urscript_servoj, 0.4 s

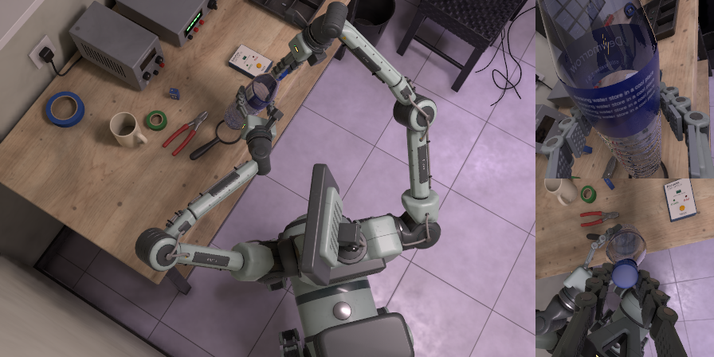R joints 135 3 -76 42 -56 109 -138, 504 79 359, 10 39 -91, 31 -89 -34, 31. L joints -8 131 43 137 -112 50 60, 529 149 188, 91 -14 -38, -31 -86 -41, 72. Torso joints 241. Camera -181 303 1665, 30 -9 -95, -23 -97 2
servoj([2.3607, 0.0453, -1.3235, 0.7340, -0.9762, 1.8977, -2.4001]) # right
rq_move(187) # right
servoj([-0.1451, 2.2874, 0.7428, 2.3830, -1.9465, 0.8786, 1.0483]) # left
rq_move(97) # left
set_torso([0.241])

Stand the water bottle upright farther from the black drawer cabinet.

servoj([2.3725, 0.0538, -1.3675, 0.7462, -0.9329, 1.8774, -1.9098]) # right
rq_move(255) # right
servoj([-0.1417, 2.2901, 0.7437, 2.3832, -1.9439, 0.8818, 1.0434]) # left
rq_move(108) # left
